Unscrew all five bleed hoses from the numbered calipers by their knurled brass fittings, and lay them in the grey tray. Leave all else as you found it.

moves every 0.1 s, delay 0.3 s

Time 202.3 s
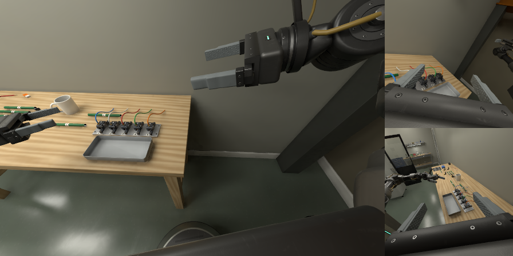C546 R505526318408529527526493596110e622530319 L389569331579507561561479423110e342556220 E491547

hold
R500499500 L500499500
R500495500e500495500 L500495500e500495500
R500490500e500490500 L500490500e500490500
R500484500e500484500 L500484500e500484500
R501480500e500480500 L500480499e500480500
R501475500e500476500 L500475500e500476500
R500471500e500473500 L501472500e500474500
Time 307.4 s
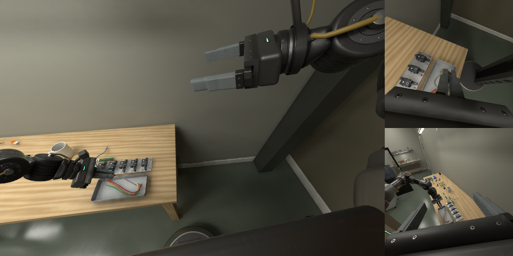C546 R505527318408529527526493596110e622531319 L412642311564575519529500404006e344558248 E491547

hold
hold
hold
hold
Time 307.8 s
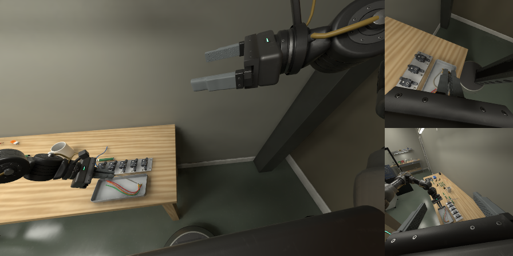C546 R505527318408529527526493596110e622531319 L412642311564575519529500404006e344558248 E491547

hold
hold
hold
hold
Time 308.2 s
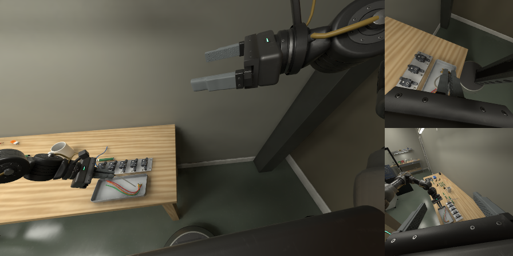C546 R505527318408529527526493596110e622531319 L412642311564575519529500404006e344558248 E491547

hold
hold
hold
hold
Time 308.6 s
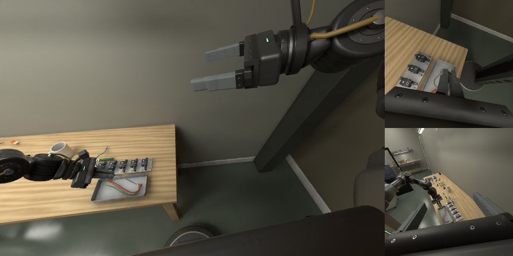C546 R505527318408529527526493596110e622531319 L412642311564575519529500404006e344558248 E491547

L500502500
L499505500500501499500
L496513499
L492521499
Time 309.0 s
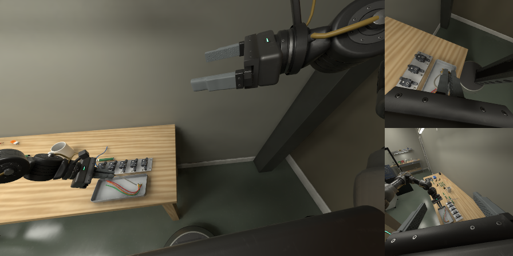C546 R505527318408529527526493596110e622531319 L412642311564575519529500404006e344558248 E491547

L485529498500501500500
L476534497500502500500
L470536496500503500500
L467536496500503500500
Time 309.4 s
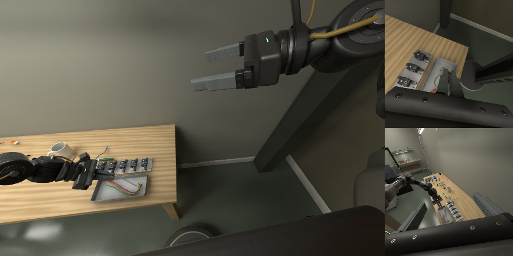C546 R505527318408529527526493596110e622531319 L410647311565574518528500404006e344560249 E491547

L467536496501503500500
L467536496501503500500
L468537495
L471537496500502500500
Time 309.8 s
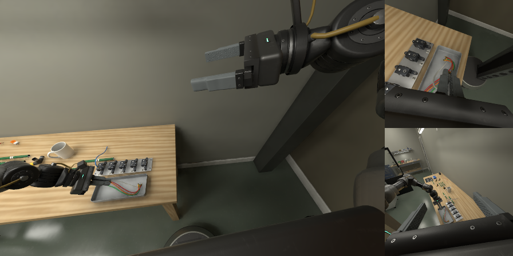C546 R505527318408529527526493596110e622531319 L399661310566574516524500403006e346564251 E491547

L478536497500502500500
L486536498
L493533499
L498528500
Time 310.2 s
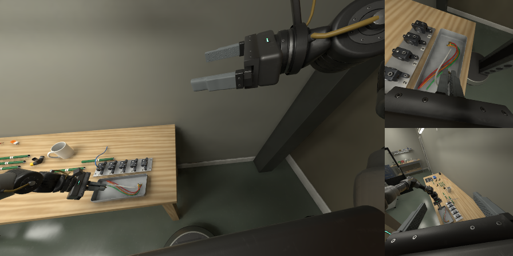C546 R505527318408529527526493596110e622531319 L387675308567573514521500402006e348571255 E491547

L500519500
L500510500
L500504500
hold
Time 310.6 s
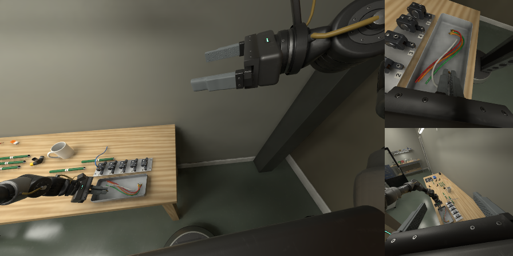C546 R505527318408529527526493596110e622531319 L385687308567573513519500402006e352580259 E491547

hold
hold
L500499500500500500524
hold
hold
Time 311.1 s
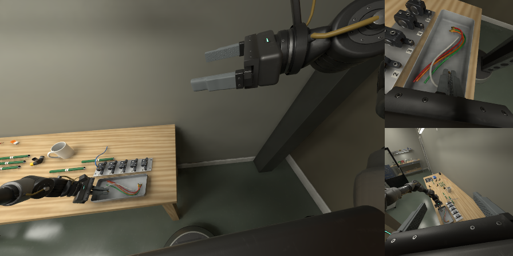C546 R505527318408529527526493596110e622531319 L385688308567573514520500402006e353582260 E491547

hold
hold
hold
hold
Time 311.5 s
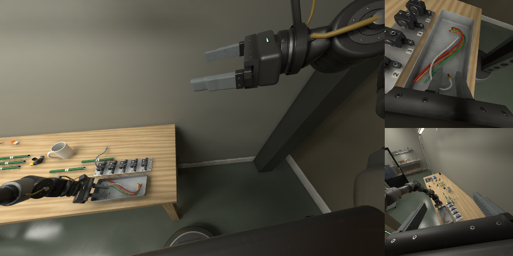C546 R505527318408529527526493596110e622531319 L385688308567573514520500402030e353582260 E491547

L500496500
L500491500
L500478500
L499465501500501502500
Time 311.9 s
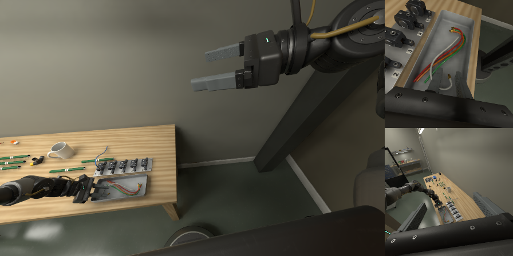C546 R505527318408529527526493596110e622531319 L385688308567573514520500402030e353582260 E491547

L496454505501503507500
L492451511502506513500e489454496
L486460520502509520500
L480473529500511527500
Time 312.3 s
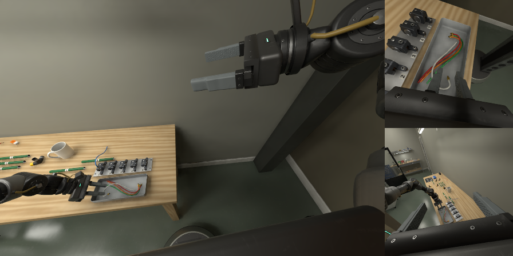C546 R505527318408529527526493596110e622531319 L384679308565574513519501402030e350577258 E491547

L476487536499512531500
L473495540498513532500
L471499541497514531500e530490555
L471500541497514528500
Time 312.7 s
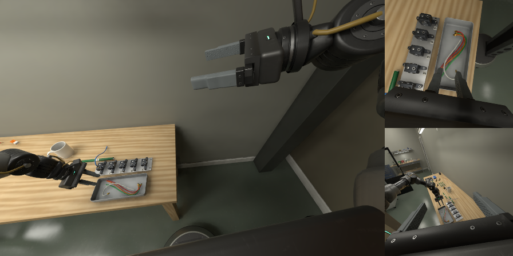C546 R505526318408529527526493596110e622530319 L379664316544589509507506400030e348560260 E491547

L474502537498514521500
L478505532499513514500
L484512523499511507500
L489520515500508503500
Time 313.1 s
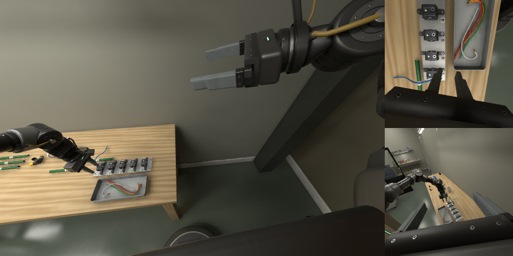C546 R505527318408529527526493596110e622530318 L368664331509600501488502401030e358556279 E491547

L493528507500504501500
L496531503
L495529502
L492524502
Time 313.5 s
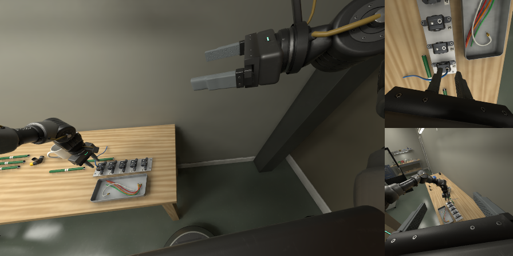C546 R505527318408529527526493596110e622531319 L362669339501600500475500403030e367559290 E491547

L493516502
L495509501
L498503501
hold
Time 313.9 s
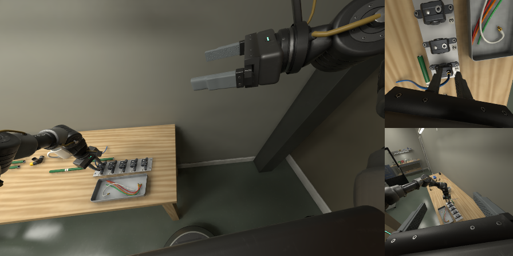C546 R505527318408529527526493596110e622531319 L360680340500600500474500403030e372568293 E491547

hold
hold
hold
hold
L500500499500501500470
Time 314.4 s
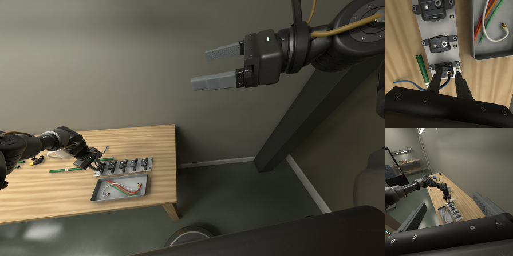C546 R505527318408529527526493596110e622531319 L359681340500600500474500403030e373570294 E491547

hold
L499500499500500500500
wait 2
L500500500
hold
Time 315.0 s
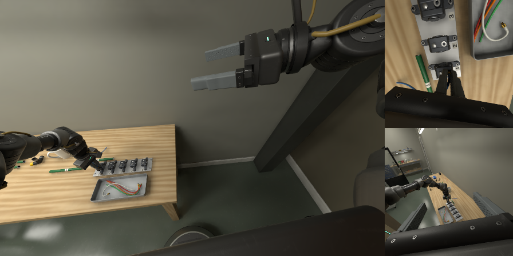C546 R505527318408529527526493596110e622531319 L359681340500600500474500404007e373570294 E491547

hold
L500500500500488500500
L500500500500474500500
L500500500500456500500
L500500500500444500500
L500500500500436500500
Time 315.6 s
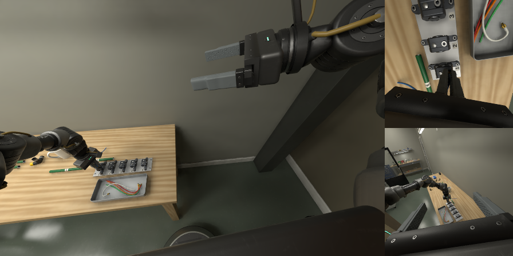C546 R505527318408529527526493596110e622531319 L359681340500600500478500403007e373570294 E491547

L500500500500435500500
L500500500500434500500
L500500500500434500500
L500500500500433500500
